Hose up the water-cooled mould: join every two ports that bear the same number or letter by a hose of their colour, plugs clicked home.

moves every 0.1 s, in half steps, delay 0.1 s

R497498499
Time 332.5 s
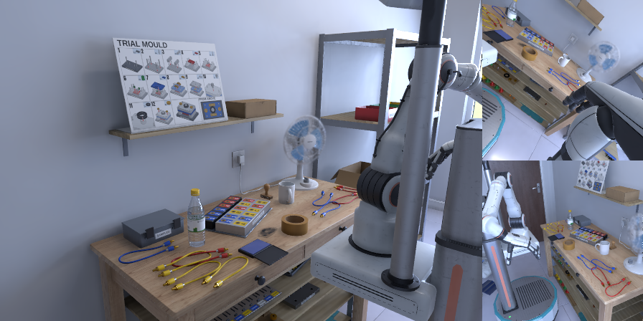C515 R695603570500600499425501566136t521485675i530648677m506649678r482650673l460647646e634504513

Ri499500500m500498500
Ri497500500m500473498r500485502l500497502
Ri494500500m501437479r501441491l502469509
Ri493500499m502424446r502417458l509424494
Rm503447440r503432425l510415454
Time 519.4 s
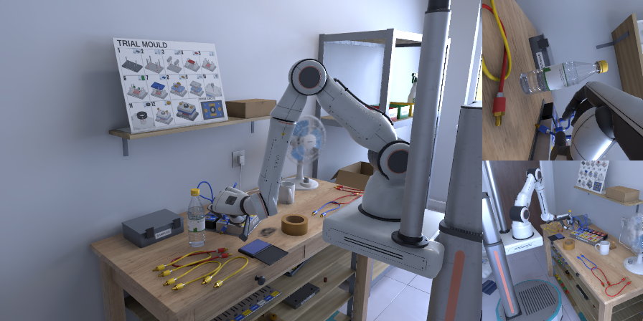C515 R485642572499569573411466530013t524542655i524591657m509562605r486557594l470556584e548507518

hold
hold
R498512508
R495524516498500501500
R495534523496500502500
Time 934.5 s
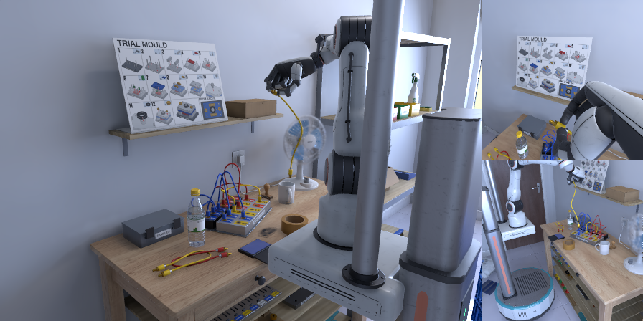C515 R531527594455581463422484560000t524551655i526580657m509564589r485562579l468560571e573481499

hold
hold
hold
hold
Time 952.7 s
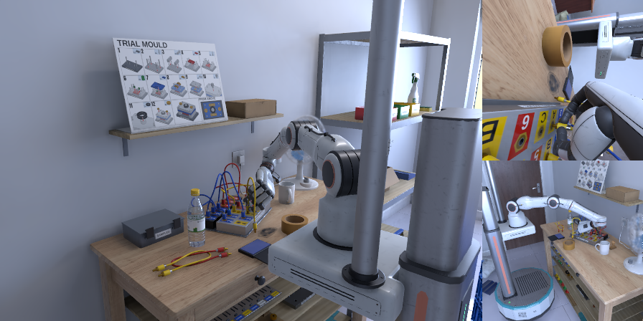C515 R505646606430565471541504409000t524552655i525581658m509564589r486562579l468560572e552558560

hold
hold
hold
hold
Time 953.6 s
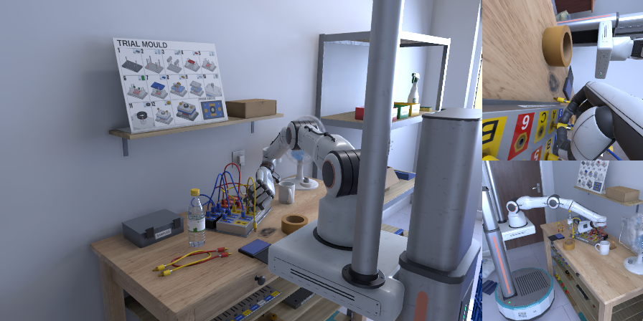C515 R505646605430565471541504409000t524552655i525581658m509564589r486562579l468560572e552558560

R502510499
hold
hold
hold
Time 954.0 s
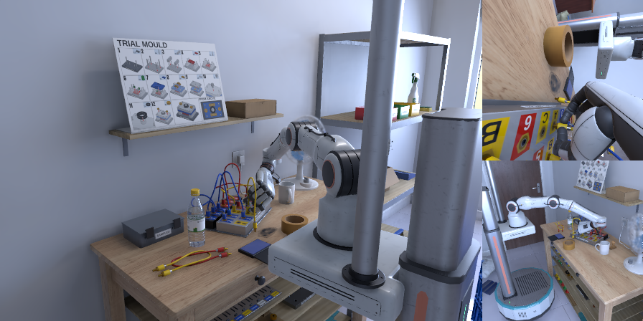C515 R505647606430565471541504409000t523552655i525581658m509564589r486562579l468560572e552559560

hold
hold
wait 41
R501500497t505526484i506473482
R501498497t501511495i502489494
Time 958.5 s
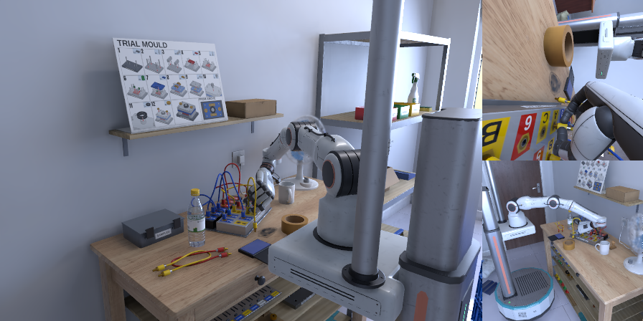C515 R505647606430565471541504409000t523552655i525581658m509564589r486562579l468560572e552559560

Rt500499500i500501500
hold
R499498498t500498500i500502500
R499496498t500498500i499503500
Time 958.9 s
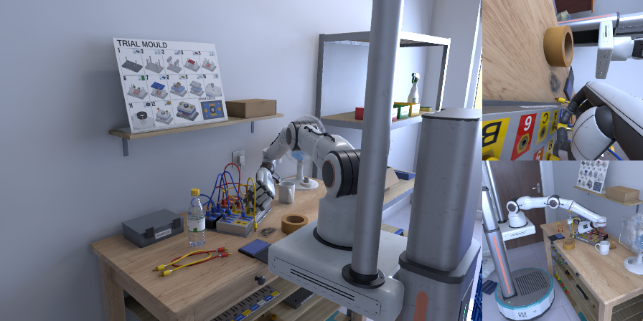C515 R505647606430565471541504409001t523551656i525582658m509564589r486562579l468560572e552558560

R494490497499500498500t500495500i499506500m500499502r500499501l500499501
R489484497496500497500t501493500i499507499m500499508r500497505l501498505
R486482496495500498500t501496499i500504498m500497510r500495506l501497508
R491486496m500498510r500498508l501498505
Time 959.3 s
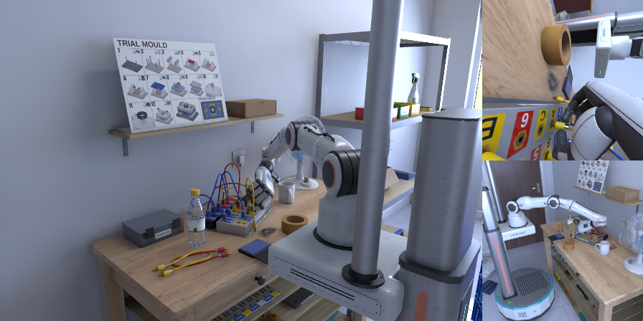C515 R504645606431566470541502409008t523546656i525588658m509563592r486560581l468558573e551559560

R494490497i500499499m499500508r500499505
R498494496m499501506l501500502
Rm500501504r500500503
Rm500501504r500500503l501500502
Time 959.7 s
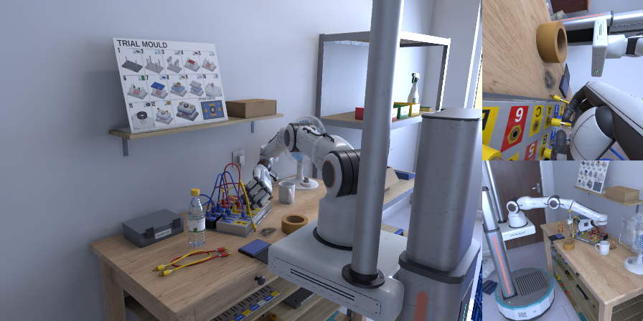C515 R502644605431565469541501409009t524545655i525589656m509561603r486557589l469556579e551560560

R501498497499500498500r500500503l500500502
Rm500501503r500500503l500500502
R499500498500500500500l500500502
Rl501500502
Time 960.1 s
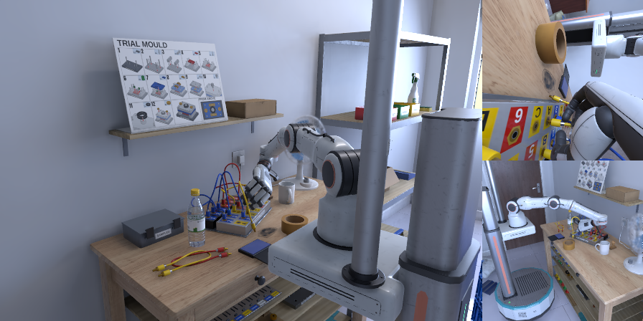C515 R503644605431566469541500409009t524545655i525589656m509562606r486557592l469556582e551560560

hold
Rl501499501
Rm499501500
hold
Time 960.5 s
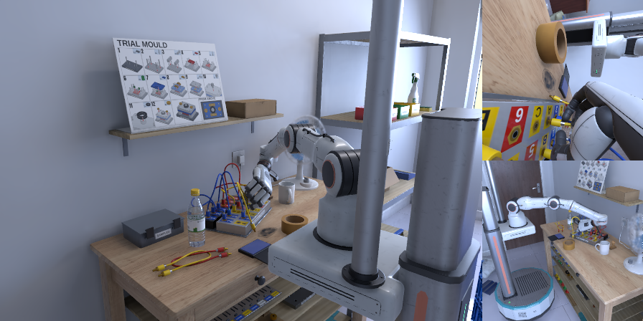C515 R503644605431565469541500409010t524545655i525589656m509562607r486557594l470556584e551561560

hold
Rm500500501
hold
Rt500501500i500499500
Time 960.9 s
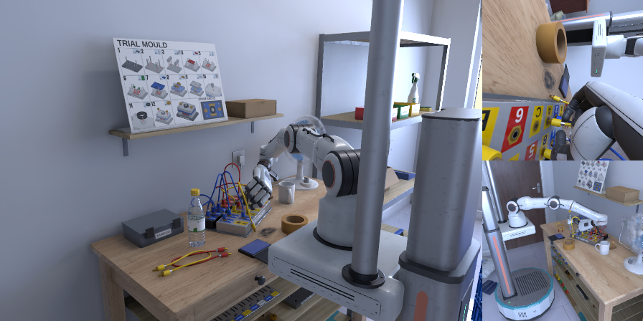C515 R503644605431565469541500409010t524545655i525589656m508562606r486557594l470555584e551561560

R500498496t500505500i500495500m500499500
R501498493
R501498493i500495500
Rt500502500i500495500m500501501
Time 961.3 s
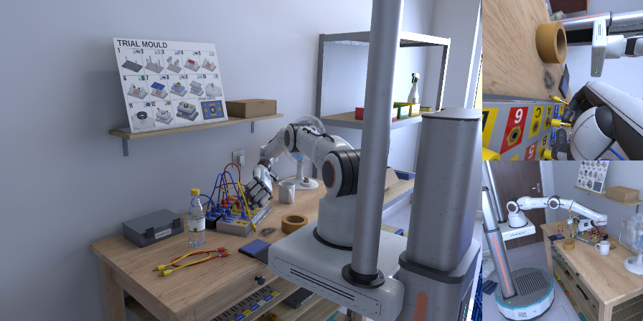C515 R503644605431565469541500409003t524548655i525586657m509561605r486557594l470555584e551560560

Rt500502500i501495500
Rt500503500i500500499
Rt500504500i500501499
Rt500504500
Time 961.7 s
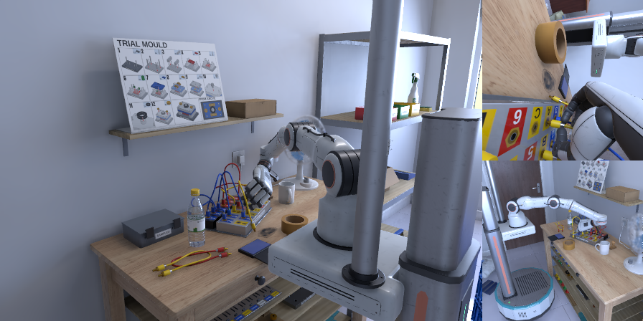C515 R503644605431565469541500409000t524551655i526583657m509561605r486557594l470555584e551559560

Rt500500499i500498499
R500498496t501502498i501495498m500500498r500500498l500500499
R500500496m500500496r500500497l500501498
Rm500500496r500500496l500501497
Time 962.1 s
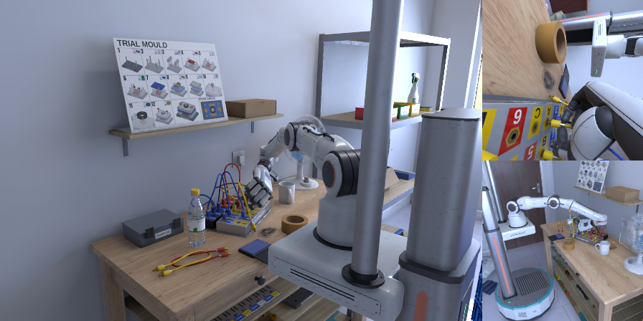C515 R503644605431565469541500409000t524553654i526583656m509562605r486557593l470555584e551559560

R501502497m500500497
hold
hold
hold
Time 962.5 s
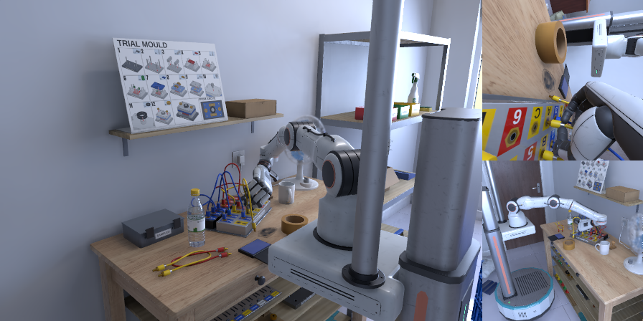C515 R503644604431565469541500409000t524553654i526582656m509562601r486557590l469556581e551559560

hold
hold
hold
hold
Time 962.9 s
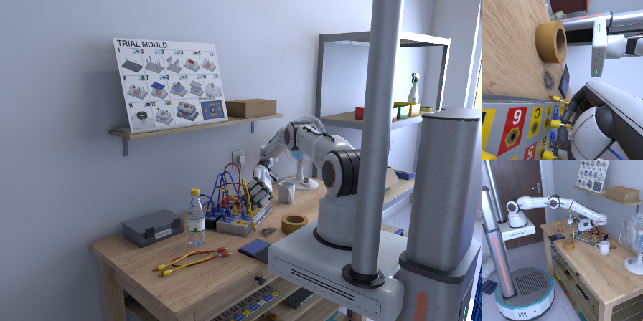C515 R503644604431565469541500409000t524553654i526582656m509562601r486557590l469556581e551559560

R499500498t501501500i500498500m500500501r500500501
Rt500497500i499502500m500500503r500500502l501500502
R501498497t500493501i499506501r500500503
Rt500493501i499507501m500500503r500500503l500500502
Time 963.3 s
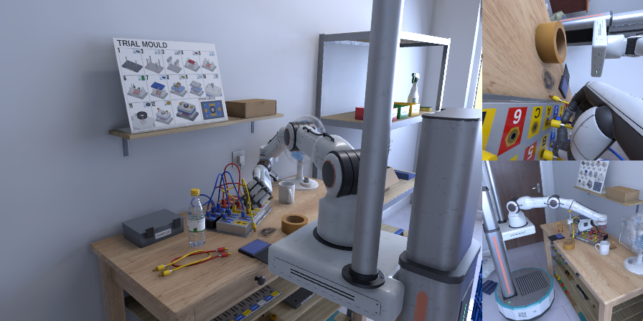C515 R503644605431566469541500409000t524551654i526583656m509562602r486557591l470556582e551559560

Rt500495501m499500503l500499502
Rm499500503
R500498500
R499496503m500501502
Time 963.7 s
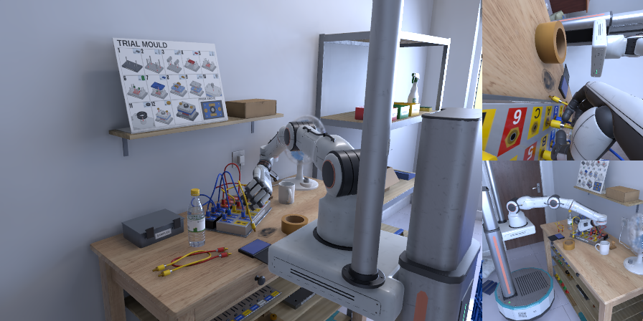C515 R503644605431565469541500409009t524545655i525589657m508561605r486557593l470555584e551559560

R499498503
hold
hold
hold
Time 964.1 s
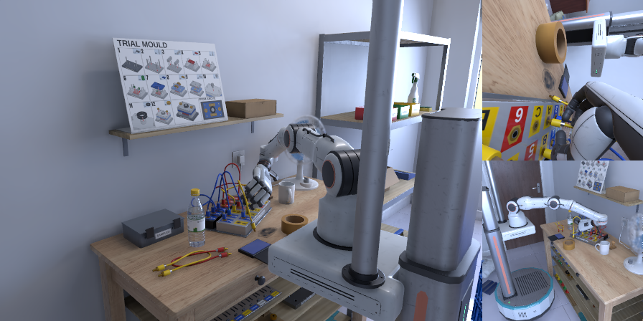C515 R503644605431565469541500409010t524545655i525589657m509562606r486557594l470555584e551560560

Rm500501500
hold
R500496496
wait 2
Rm500499500
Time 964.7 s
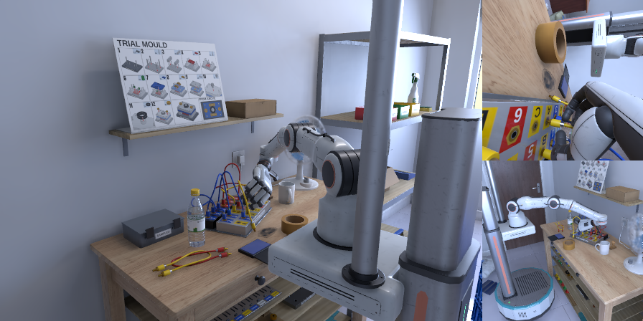C515 R503643605431565469541500409010t524545655i525589657m509562606r486557594l470555584e551560560

hold
Rt500503500i500496500
R497498495t500505500i500494500
R495498491i501494500
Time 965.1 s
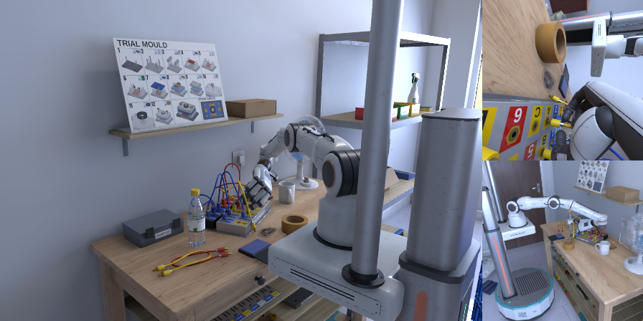C515 R503643605431565469541500409008t524545655i525588657m509562606r486557594l470555584e551560560

R496498493t500503500i501494500
Rt501503500i501494500
Ri500494499
Rt500503500i500499499
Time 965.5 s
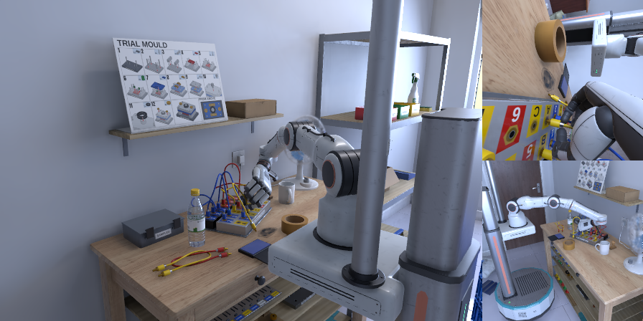C515 R502643604431565469541500409000t524550655i526582658m509561605r486557594l470555584e550558560

Rt500504500
Rt501510495i502488494m500501498r500500498l500501499
Rt503521488i505476486m500500495r500500496l501501496
Rt504525485i506473483r500500496
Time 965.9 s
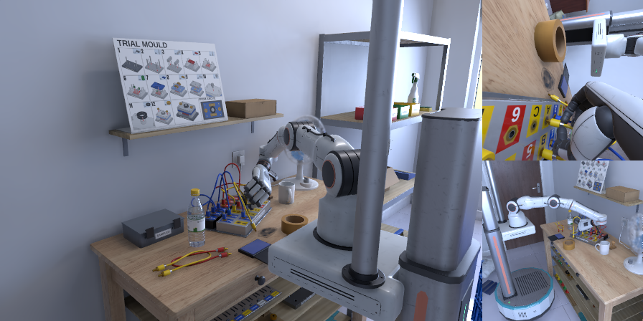C515 R502643604431565469541500409000t524554655i526580657m509562605r486557593l470555584e550558560

R501500497t504527483i506472481m500500495r500500496l501501496
R502502499t504528482i506471480m500500495r500500496l501501497
Rr500500496l501501497
R502502499m500500496r500501496l500501497
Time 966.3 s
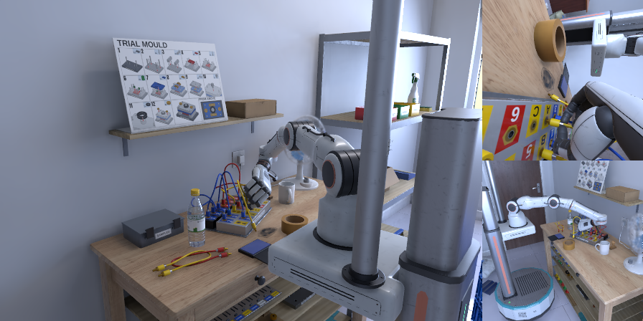C515 R502643604431565469541500409000t525555654i526578656m509562598r486557588l470557579e550558560

Rm500500496r499501496l500501497
hold
Rt504528482m500501496r499501497l500501497
hold
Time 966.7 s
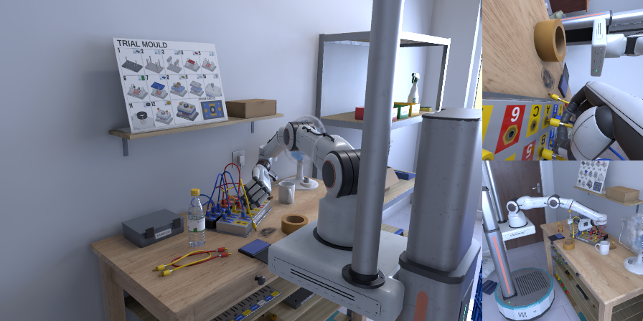C515 R502643604431565469541500409000t525555654i527578656m509562593r486558583l470558575e550559560

hold
R502504499i506471480m500501498r500502498l500500499
R503508501
R506514503
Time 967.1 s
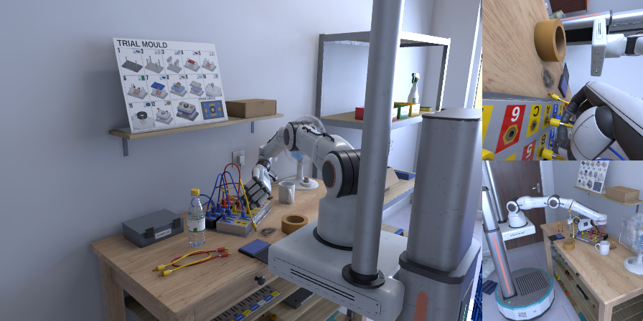C515 R502643604431565469541500409000t525555654i526578656m509563589r486559580l469559573e550559560

R508522507
R509528509
R506532506
R507528505
